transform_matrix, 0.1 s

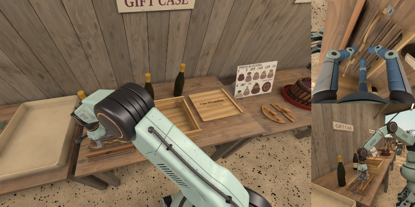R 404 443 890, 0 0 -100, 100 4 0, 31, tips 0 -23 147, 20 11 147, -21 12 146. Base. Camera 46 195 1563, 65 -12 -75, -18 -98 0
matrix: -0.042 0.999 0.005 0.404 0.999 0.042 0.001 0.443 0.001 0.005 -1.000 0.890; gripper: 0.031; thumb: 0.000 -0.023 0.147; index: 0.020 0.011 0.147; middle: -0.021 0.012 0.146
base: 0.000 0.000 0.000

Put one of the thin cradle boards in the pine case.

matrix: -0.042 0.999 0.005 0.404 0.999 0.042 0.001 0.443 0.001 0.005 -1.000 0.871; middle: -0.021 0.012 0.147
